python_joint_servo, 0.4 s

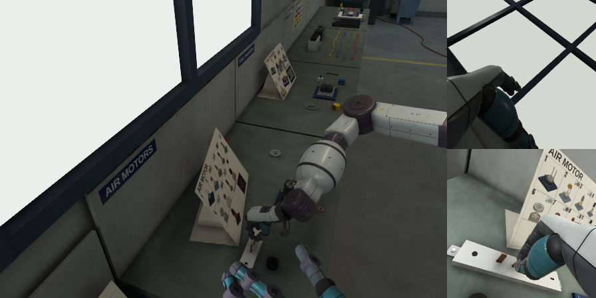R joints 95 30 -106 103 32 -74 101, 728 -23 57, 10 0 -100, 98 -19 10, 0, tips 21 48 153, 25 67 155, 9 54 84. L joints 30 26 37 134 49 -49 70, 570 455 601, 79 -59 17, -50 -77 -39, 119, tips 21 14 152, 30 -130 154, 6 -130 154. Torso joints 532. Base. Camera 525 738 1003, 32 -75 -58, -93 -37 -2
right.servo_j([1.657, 0.522, -1.843, 1.798, 0.557, -1.300, 1.770])
right.gripper.move(0.000)
right.move_thumb(0.021, 0.048, 0.153)
right.move_index(0.025, 0.067, 0.155)
right.move_middle(0.009, 0.054, 0.084)
left.servo_j([0.531, 0.447, 0.643, 2.342, 0.847, -0.849, 1.227])
left.gripper.move(0.119)
left.move_thumb(0.021, 0.014, 0.152)
left.move_index(0.030, -0.130, 0.154)
left.move_middle(0.006, -0.130, 0.154)
torso.move(0.532)
base.move(0.000, 0.000, 0.000)

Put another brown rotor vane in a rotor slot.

right.servo_j([1.667, 0.527, -1.833, 1.809, 0.569, -1.310, 1.761])
right.move_thumb(0.022, 0.056, 0.151)
right.move_index(0.027, 0.058, 0.152)
right.move_middle(0.009, 0.055, 0.079)
